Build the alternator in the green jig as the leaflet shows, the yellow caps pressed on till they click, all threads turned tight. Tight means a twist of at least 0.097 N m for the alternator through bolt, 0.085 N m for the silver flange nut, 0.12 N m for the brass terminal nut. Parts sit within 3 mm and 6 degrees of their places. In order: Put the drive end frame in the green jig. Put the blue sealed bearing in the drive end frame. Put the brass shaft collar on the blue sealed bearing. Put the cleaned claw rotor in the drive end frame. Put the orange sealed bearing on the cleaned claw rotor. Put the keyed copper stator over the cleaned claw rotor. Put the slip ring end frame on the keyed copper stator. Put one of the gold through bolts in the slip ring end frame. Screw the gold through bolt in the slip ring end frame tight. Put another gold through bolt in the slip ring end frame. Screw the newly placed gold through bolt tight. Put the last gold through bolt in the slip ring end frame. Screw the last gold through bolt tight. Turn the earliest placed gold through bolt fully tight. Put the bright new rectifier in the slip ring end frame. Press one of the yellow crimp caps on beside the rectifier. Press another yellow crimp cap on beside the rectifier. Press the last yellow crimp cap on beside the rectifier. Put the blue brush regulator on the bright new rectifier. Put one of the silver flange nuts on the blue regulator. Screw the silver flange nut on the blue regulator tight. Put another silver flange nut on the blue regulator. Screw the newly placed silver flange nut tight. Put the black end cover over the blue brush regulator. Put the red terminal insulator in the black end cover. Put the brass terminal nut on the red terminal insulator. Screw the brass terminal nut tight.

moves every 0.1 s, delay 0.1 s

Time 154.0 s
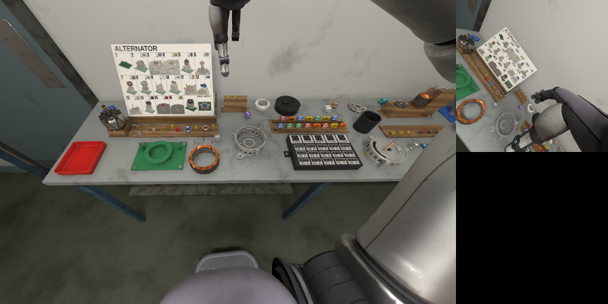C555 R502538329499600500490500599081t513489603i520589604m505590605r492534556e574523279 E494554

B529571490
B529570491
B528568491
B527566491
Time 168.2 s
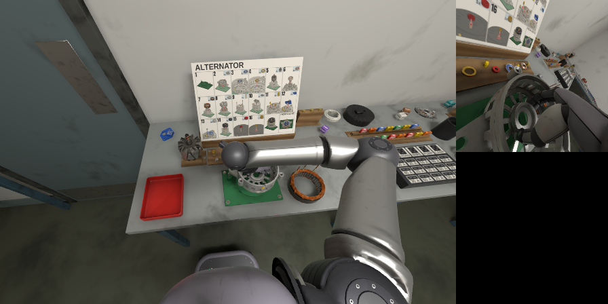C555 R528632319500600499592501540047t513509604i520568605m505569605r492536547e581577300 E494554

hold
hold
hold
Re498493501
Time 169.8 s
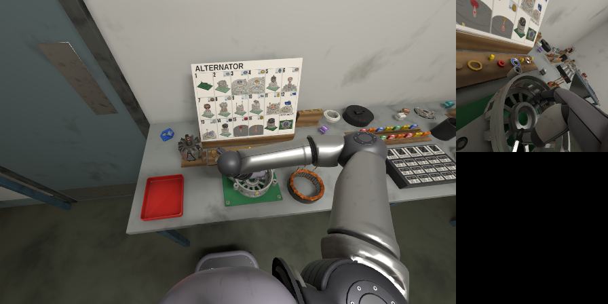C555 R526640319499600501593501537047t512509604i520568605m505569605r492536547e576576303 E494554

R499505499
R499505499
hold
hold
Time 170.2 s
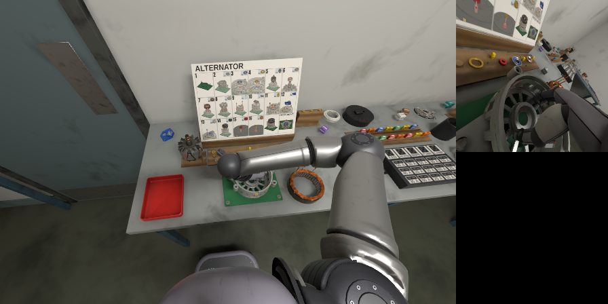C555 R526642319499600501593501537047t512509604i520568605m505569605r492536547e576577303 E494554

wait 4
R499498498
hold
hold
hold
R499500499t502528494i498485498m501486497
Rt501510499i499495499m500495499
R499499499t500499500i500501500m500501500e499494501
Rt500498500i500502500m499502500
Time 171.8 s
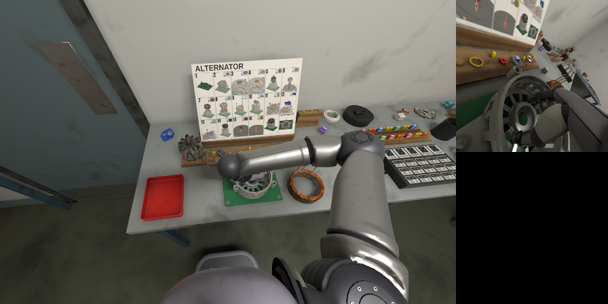C555 R526643319499600501593501537054t513505604i520572605m505572605r492536547e575576303 E494554

Rt500498500r500498506
Ri500499500r500499504
Rr500500503
Rt500501500r500500502
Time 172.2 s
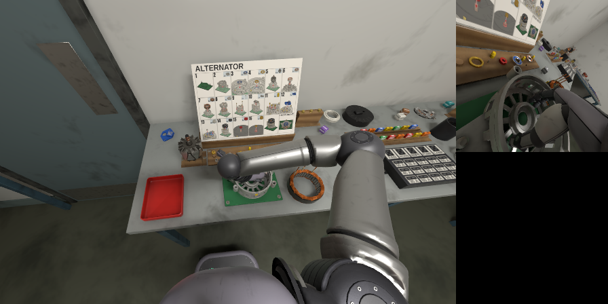C555 R526643319499600501593501537064t513501604i520577605m505577605r492534553e575575303 E494554

R499497499
R499485500r500500501
R500470502500498500500e499460498
R506458511500491499500e503441492
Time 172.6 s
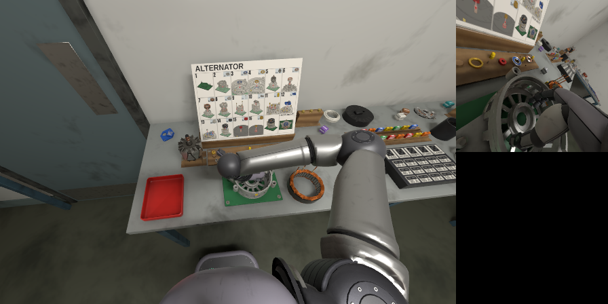C555 R526641319499600501593501537063t513502604i520577605m505577605r492534555e575575303 E494554

R513454522500482499500t500504500i500496500m500496500e512438483
R520460533500473499500t500505500m500495500
R524470541499467499500t500505500i500496500m500495500
R527482546499464499500t500509500i500497500m500496500
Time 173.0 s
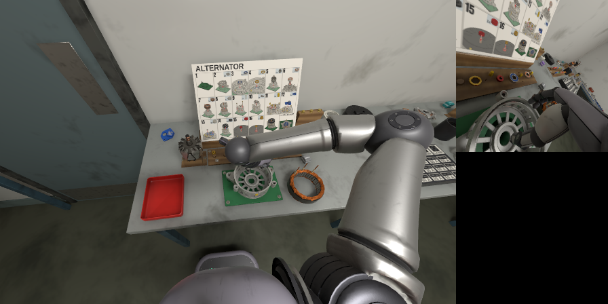C555 R531628327499600501584501555056t513505604i520573605m505574605r492534555e579558299 E494554

R527492548500463499500t500501500i500499500m501499500
R527503548500462499500
R527513548501462499500
R526527545500464499500e521521485
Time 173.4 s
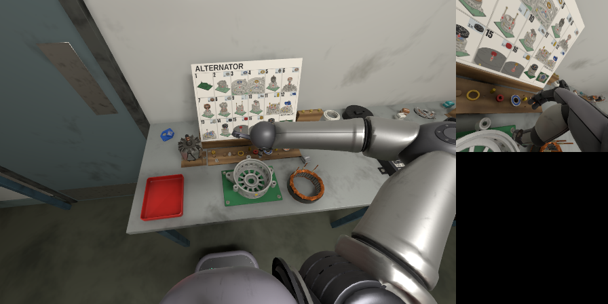C555 R539625342499600499555501584051t513508604i520572605m506572605r492534555e590556290 E494554

R524537542501467499500
R520542534500473499500
R515539526501479499500
R509528515501487500500
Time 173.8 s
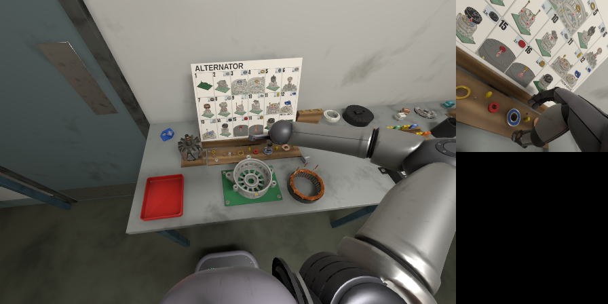C555 R547636356500600499522501597052t513507604i520572605m506572605r492534555e595562287 E494554

hold
R501505501500498500500
hold
R499500499
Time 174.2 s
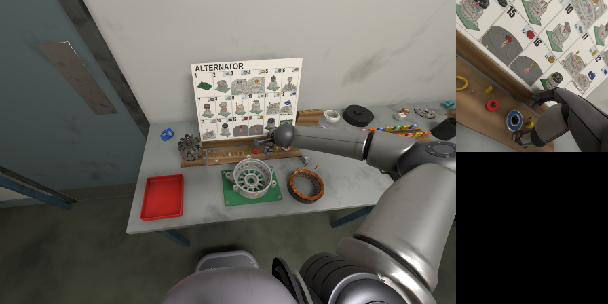C555 R549642358500600500514500599052t513507604i520572605m506572605r492534555e595565287 E494554

hold
R498505500
R498516500501500500500
R498524500
R498525500
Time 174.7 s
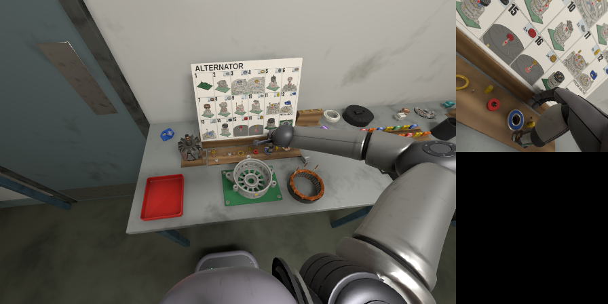C555 R548643359500600500514500599052t513507604i520572605m506572605r492534555e594565288 E494554

R499519500
R499511500
hold
hold
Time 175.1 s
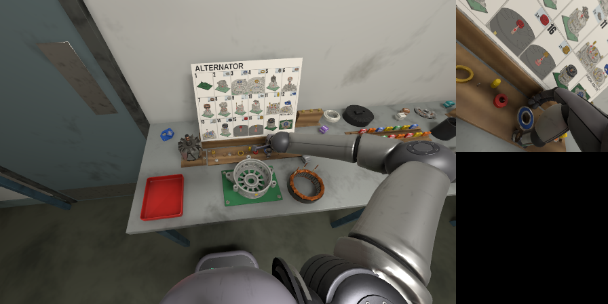C555 R548650359500600500514500599052t513507604i520572605m506572605r492534555e593568290 E494554

R499499499t500505500i500496500m500495500
hold
Rt500505500i500496500m500495500
Rt500504500i500495500m500495500
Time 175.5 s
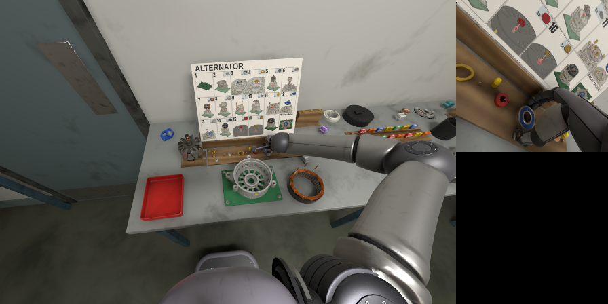C555 R548651359500600500514500599046t513510604i520569605m506569605r492534555e592568290 E494554

Rt500504500i500495500m500495500
Rt500504500i500495500m500495500
Rt500504500i500495500m500495500
Rt500499500i500494500m499500500
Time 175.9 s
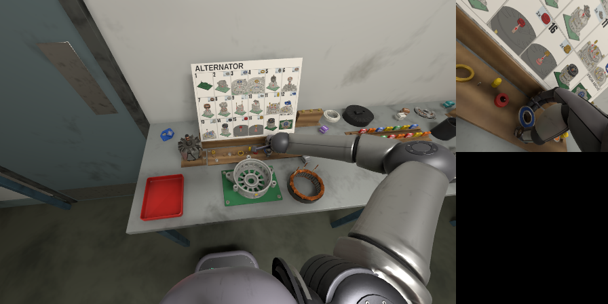C555 R548651359500600500514500599037t513514605i520564606m506564605r492534555e593568290 E494554

Rt500501500i500499500m500499500
Rt500509499i500497499m500496499r500500499
Rt501518496i499494498m500492497r500500497
Rt501517497
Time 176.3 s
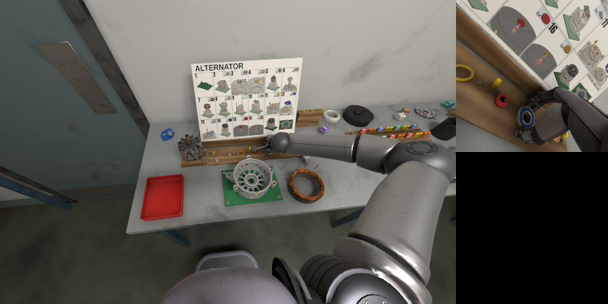C555 R548651359500600500514500599035t513514605i520562605m506562606r492534555e593568290 E494554

Rt501516497i499492499m499491498
Rt501516497r500500498
Rm500491498r500500498
Rt501517496i499491498m500491497r500500498
Rr500500498
Rt501518496r500500498
R499498499t501519496m500491497r500500498
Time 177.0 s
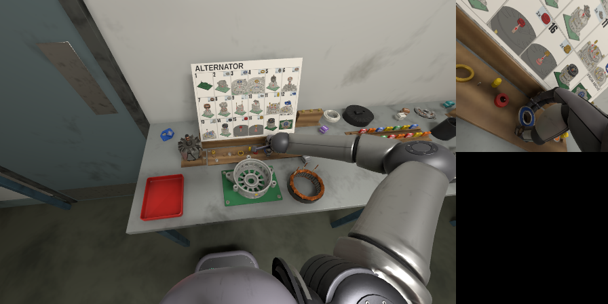C555 R548651359500600500514500599033t513515604i520561605m505562605r492534550e593568290 E494554

R498490498500499500500i499491498r500501498
R497479495500496500500t501520496m500490497
R493464488500489500500
R489452481500482500500t502521495r500501499
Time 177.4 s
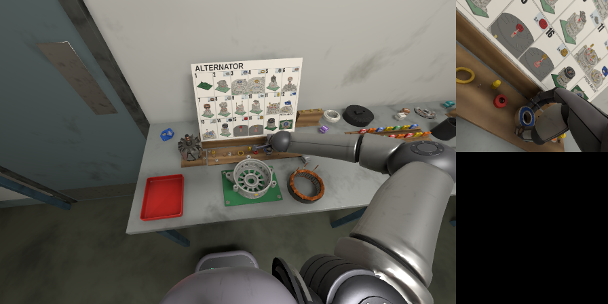C555 R548647358500600500512500599033t513515604i520561605m505561605r492535548e593567289 E494554

R485445474500476500500t502522495i498490498m500489497e522485469
R482444470500473500500e522489467
R480452466500469500500t502522494e521494467
R478462463500465500500r500501500e518499470
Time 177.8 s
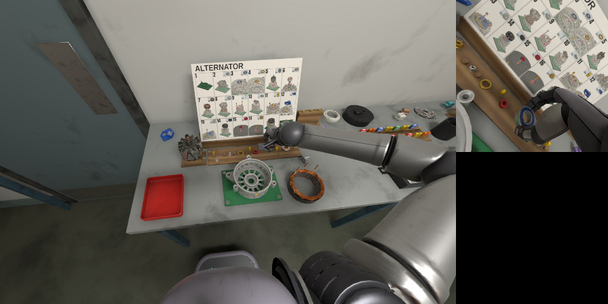C555 R544631350500600500486500599033t513515605i520561605m505562605r492536547e600562281 E494554

R477476461500463500500e515505475
R476488460500462500500
R476500460500462499500
R476509460500461500500
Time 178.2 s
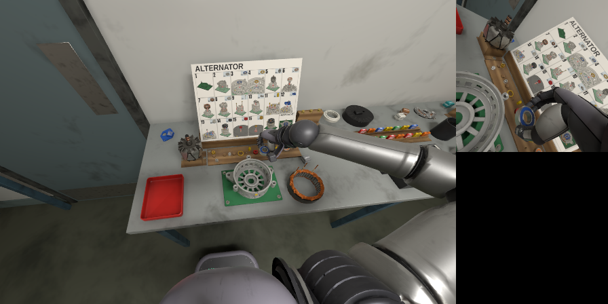C555 R536623338500600500448500586033t513516604i520561606m505562606r492537547e605563272 E494554

R476520460500461500500
R477529461499462500500
R480534466500467500500
R483534473500474500500
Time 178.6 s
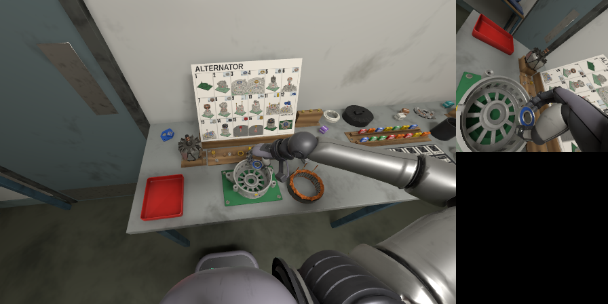C555 R529630325500600500417500556033t513516604i520561606m505562606r492537547e606566270 E494554

R489524482500483500500
R494513491
hold
hold
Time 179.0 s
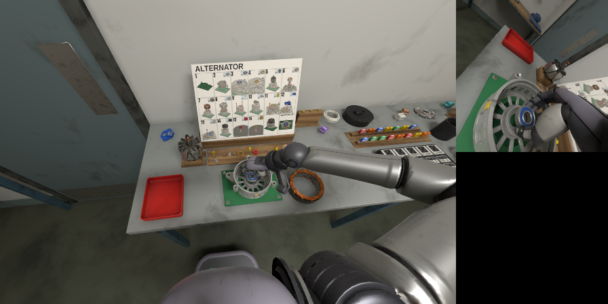C555 R526637320500600500408500540033t513516604i520561606m505562606r492537547e605566273 E494554

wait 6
R499500500
R499502499
R499504498501500501500
R499505498
R499505498
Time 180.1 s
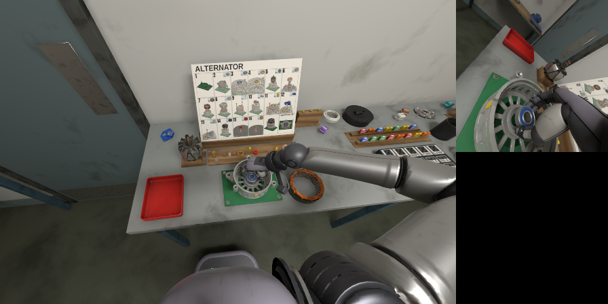C555 R526638320500600500408500539033t513516604i520561606m505562606r492537547e605567273 E494554

R499505499
R499505500
R499505500
R499504500
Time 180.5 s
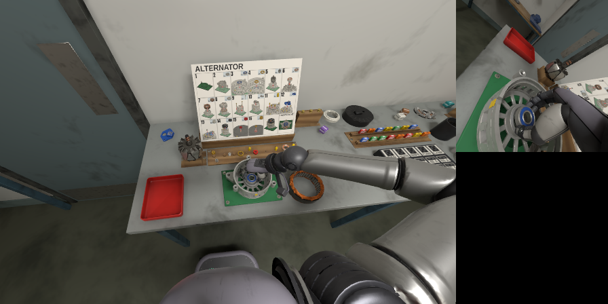C555 R526640319499600501408499539033t513516604i520561606m505562606r492537547e605567274 E494554

Rt501521495i499489497m500488496
R499499499
hold
hold
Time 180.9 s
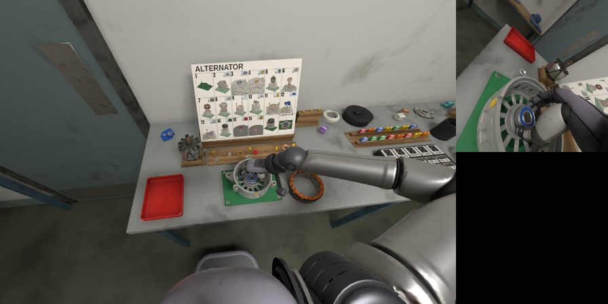C555 R526641320499600501408499539033t513516604i520561605m505562606r492537547e605567274 E494554

hold
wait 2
R499500500t500511498i499495499m500494498
Rt500501500i500500501m500499500
Rt500499500i500502500m500502500
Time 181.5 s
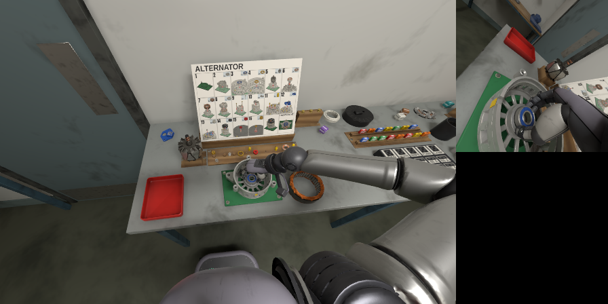C555 R526641319499600501408499539033t512515604i520561605m505562605r492537547e605567274 E494554

Rt500498500i500503500m500503500
Rt500497500i500504500m500504500
Rt500495500i500506500m500506500r500499502
Rt500497500r500499504
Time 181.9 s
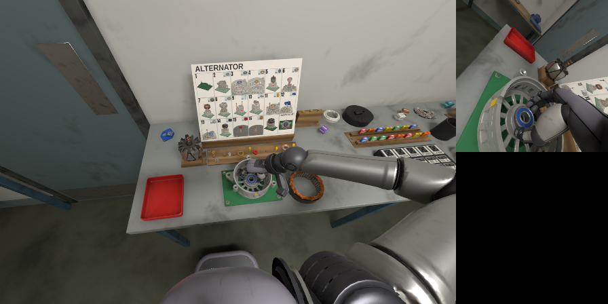C555 R526641319499600501408499539039t512513604i520564605m505564605r492537547e605567274 E494554

Rm500505500r500499504
Rm500501500r500499505
Rr500499504
Rm500499500r500499504
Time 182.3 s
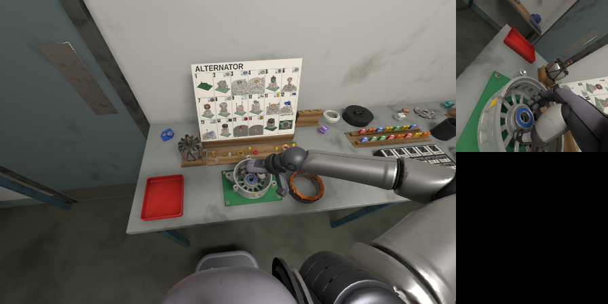C555 R526641319499600501408499539047t512510604i520569605m505570605r492535552e605567274 E494554

Rr500499502
R499495500
R499489500499500499500
R499486500t500509500i500492500m500491500
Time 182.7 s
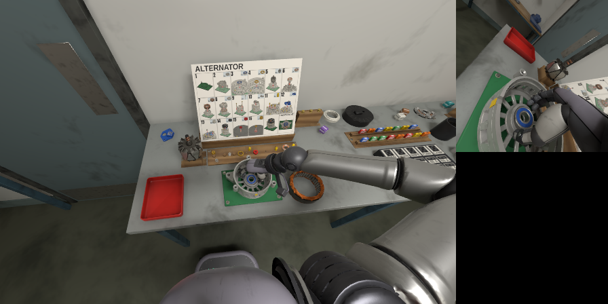C555 R526640319499600501408499539047t512509604i520569605m505569605r492534555e605567274 E494554

R499489500t500512500i500488500m500488500
R499494500500500499500t500512500i500488500m500488500
Rt501503499i500498499m500498499
Rt501509498i499495499m500495498r500500499
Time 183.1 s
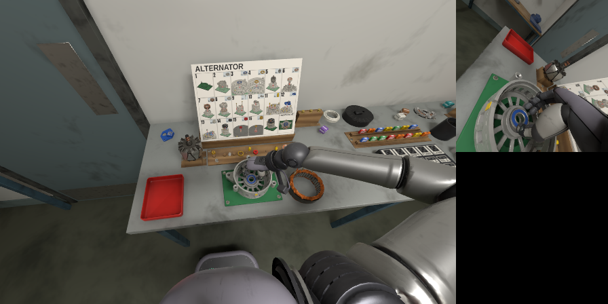C555 R526637319500600500408500539024t512520605i520557606m505558606r492534555e605566273 E494554

Rt500499500i500499500m500499500r500500501
Rt501507499i499494499m500495499r500500499
Rt501512497i499492498m500493498r500500498
Rt500501500i500499500m500499500r500500501
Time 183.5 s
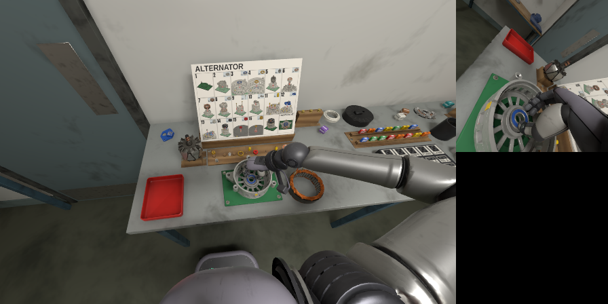C555 R526637319500600500408500539017t513524604i520554605m505555604r492534555e605566273 E494554

Rt500506499i500498500m500497500r500500499
R499501500t499493503i501505502m500504502r500500502
R499504500t499495502
R499507500r500500501
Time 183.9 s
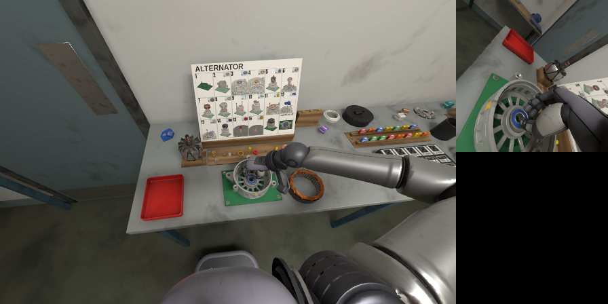C555 R526637319500600500408500539013t513528604i520553605m505553605r492534555e605566273 E494554

R499509500t500497500
R499510499
R499510499
R500513499m500502501
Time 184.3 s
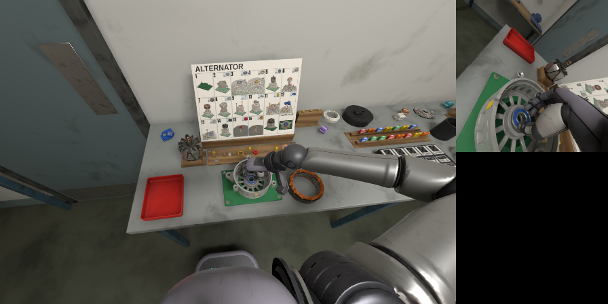C555 R526639320500600501408500539019t512523604i520555606m505554604r492534555e605566275 E494554

R500512501
R500513500
Rm500503501
Ri500501500
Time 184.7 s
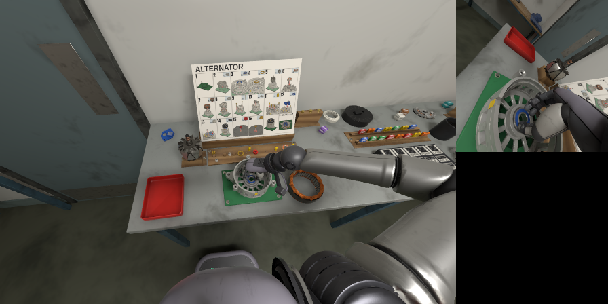C555 R526641321500600501408499539020t512522604i520555605m505555605r492534555e604567276 E494554

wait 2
R501504499t502502500
R501496499
R500485499i500501500m501500500
R500474499t502501501
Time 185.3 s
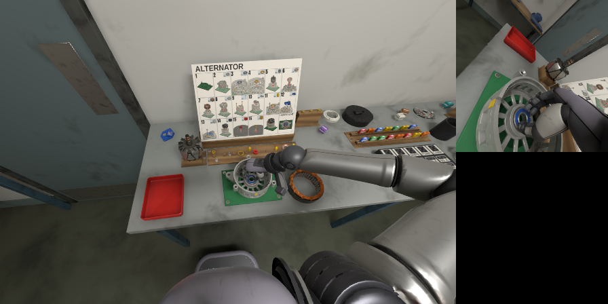C555 R526640320500600501408500539020t512523604i520556605m505557605r492534555e604566275 E494554

R499466499t500500501m500499500
R499467499t499499500
R498476499
hold
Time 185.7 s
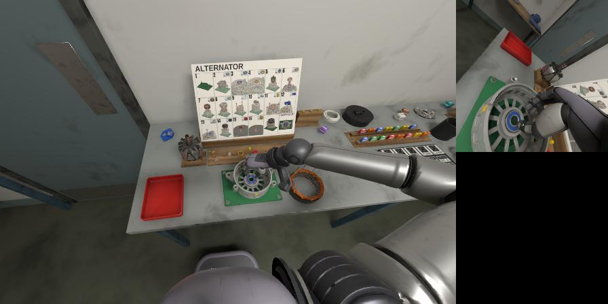C555 R526632320500600500408500539020t513524605i520556605m505556605r492534555e606565272 E494554

R499496500i500499500
hold
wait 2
Rt500499501i500502501m500499500
Rt499492501i499510502m499493495
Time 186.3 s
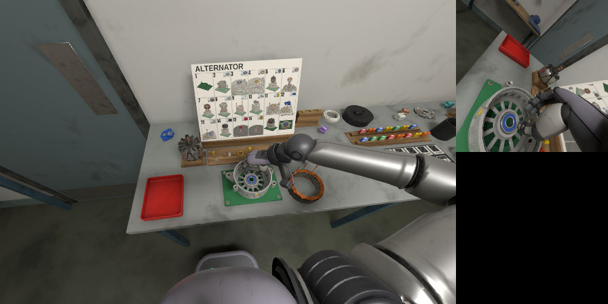C555 R526629319500600500408500539020t513523604i520555605m505556605r492534555e606564271 E494554

Rt500481502i498522502m499482480
Rt500473500i494527499m500482466
Rt501477498i495522497m501489465
Rt500483497i495514496m501498480
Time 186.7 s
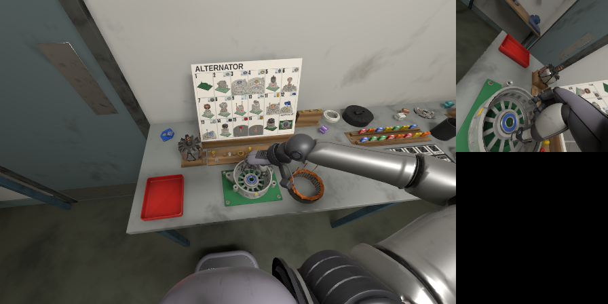C555 R526629319500600500408500539043t513502606i516580607m504537579r492534555e606564271 E494554

Rm500499492
Rm500500496
hold
hold
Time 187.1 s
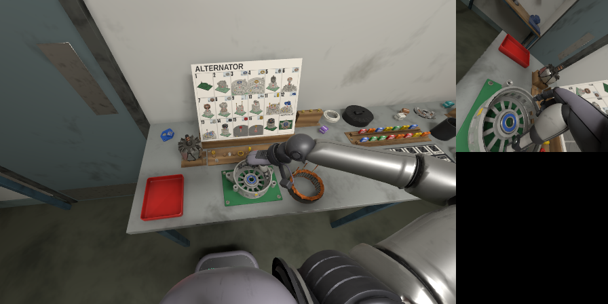C555 R526629319500600500408500539060t512490603i513589604m505536564r492534555e606564271 E494554

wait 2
R496499515500503500500t500507501i499490499
R493499531500506500500t500510498i500483491
R489499548500510500500t500513492i500484488e477485534
R486501557500511500500t500512488i501489489e472488539
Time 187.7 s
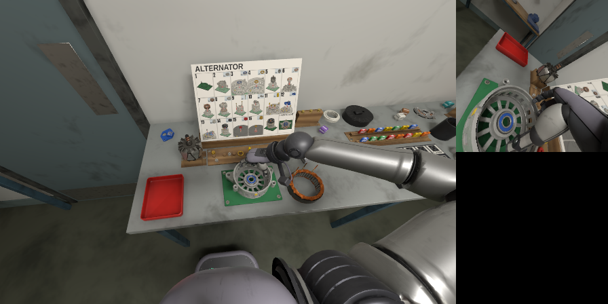C555 R525628323500600500409500542049t513496604i512579603m505537563r492534555e604563274 E494554

R486506560500512500500t501511488i501492494e469492540
R486513559500512500500t500510493i500496498e467496539
R488524553501511500500t500504497i500497500e467504537
R489534546501510500500t500503499i500498500
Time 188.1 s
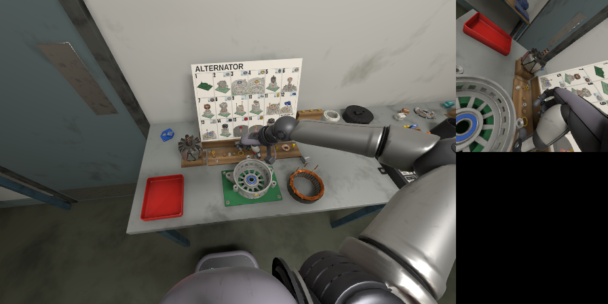C555 R521630341500600499415501553028t513510592i513566591m505537563r492534555e595559286 E494554

R492538536501508500500t500502499m500500499
R494536526t500507498i501494498m500500498r500500498
R497525515501503500500t500502499i500498499m500500499r499500500
R498513506t500500501i500501500r500500501
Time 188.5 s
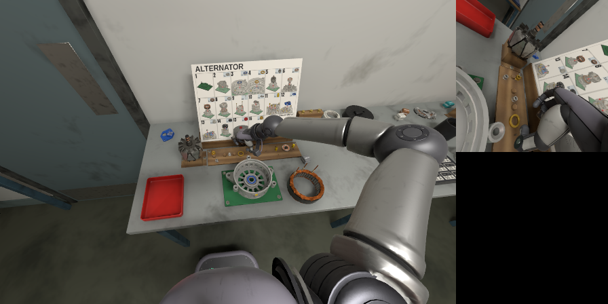C555 R518641355500600499421501561023t513515590i514563591m505537562r492534555e585563296 E494554

Rt500498501m500500501r500500501
hold
hold
hold
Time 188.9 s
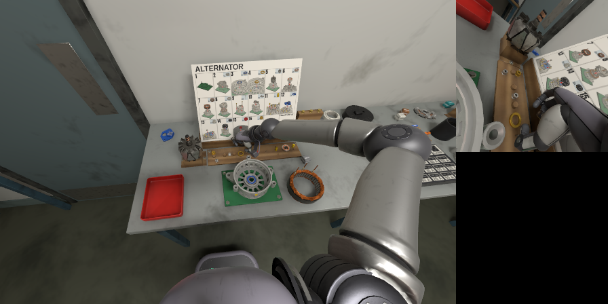C555 R518645357500600500421500562023t513515591i514564591m505537562r492534556e583565298 E494554

R499512499
R499524499
R500531498
R500528499
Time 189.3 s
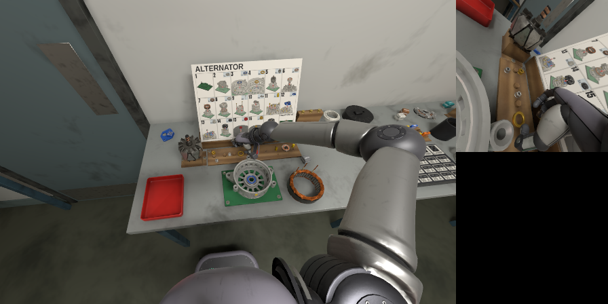C555 R518649356500600500421500562023t513515591i514564591m505537562r492534556e582566298 E494554

R500518499
R499509499
hold
Rt501504500i501496501
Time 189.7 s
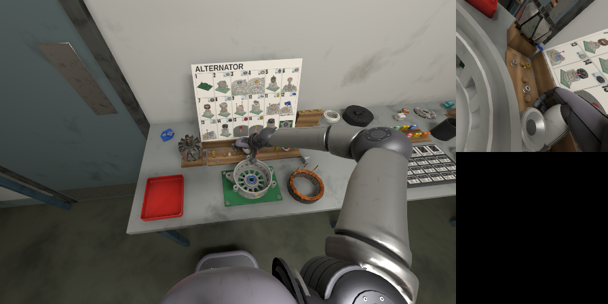C555 R518655356500600500421500562023t513515591i514564591m505537562r492534556e581569300 E494554

Rt501505500
Ri501495501
Rt500503500i500495500
Rt500502500i500495500
